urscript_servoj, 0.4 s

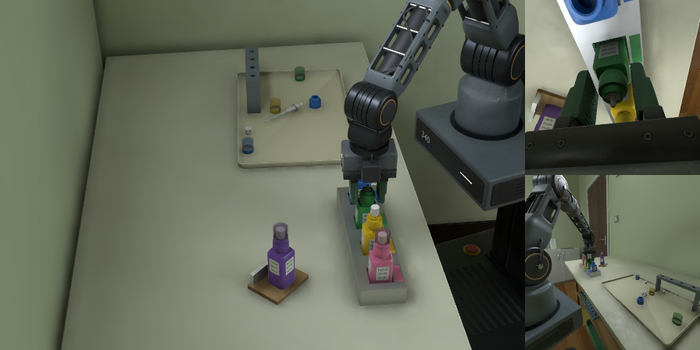R joints -29 26 99 0 55 138, 468 223 103, -1 0 -100, -94 34 1, 38. Torso joints 408. Base. Camera 1086 1373 1082, -27 -76 -58, -93 36 -3
servoj([-0.4979, 0.4588, 1.7310, 0.0066, 0.9580, 2.4088])
rq_move(151)
set_torso([0.408])
set_base([0.000, 0.000, 0.0000])

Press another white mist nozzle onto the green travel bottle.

servoj([-0.4762, 0.4063, 1.7089, 0.0058, 1.0336, 2.3405])
rq_move(187)
set_base([0.000, 0.000, 0.0004])
